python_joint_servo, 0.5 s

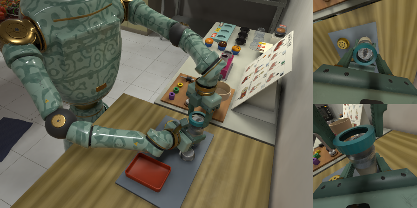R joints 66 15 -69 59 -67 41 -85, 623 63 60, 24 91 -33, 97 -26 -1, 57. L joints 92 4 -72 50 115 -120 160, 620 56 138, 1 -1 -100, 97 -25 1, 65. Torso joints 286. Base. Camera 846 -494 692, -45 60 -66, 77 64 5
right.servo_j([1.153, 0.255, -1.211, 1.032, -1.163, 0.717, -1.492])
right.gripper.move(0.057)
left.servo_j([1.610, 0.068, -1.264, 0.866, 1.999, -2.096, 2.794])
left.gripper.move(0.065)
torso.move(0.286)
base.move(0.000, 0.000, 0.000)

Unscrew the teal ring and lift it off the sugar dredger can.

right.servo_j([1.176, 0.264, -1.243, 1.052, -1.184, 0.702, -1.438])
right.gripper.move(0.092)
left.servo_j([1.678, 0.266, -1.233, 1.072, 2.201, -2.291, 2.660])
left.gripper.move(0.057)
